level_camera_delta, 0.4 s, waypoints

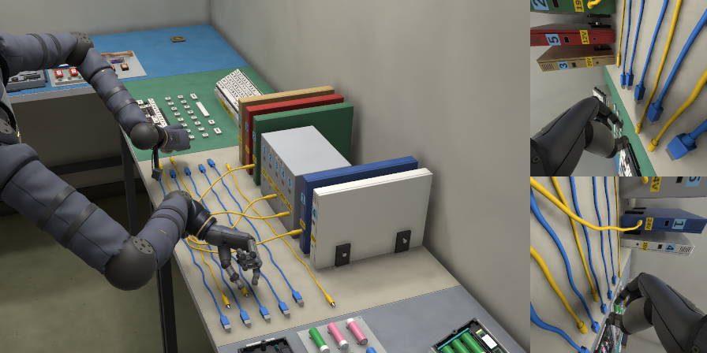R -31 933 1151, 31 60 -74, 92 0 38, 7, tips 15 31 124, 15 62 125, 7 43 74, -10 40 66, -21 39 59. L -263 937 1763, -28 61 75, -94 0 -34, 7, tips 15 -31 124, 15 -62 126, 6 -43 74, -10 -40 66, -21 -39 60. Base. Camera 983, 0 50 86, 100 -1 0

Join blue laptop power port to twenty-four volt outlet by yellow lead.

R501511497500502501494t500505500i501495500m500500500r500500500l500500500 L500500500500500500501t500501500i500499500m500500499r500500500l500500500 B500500500
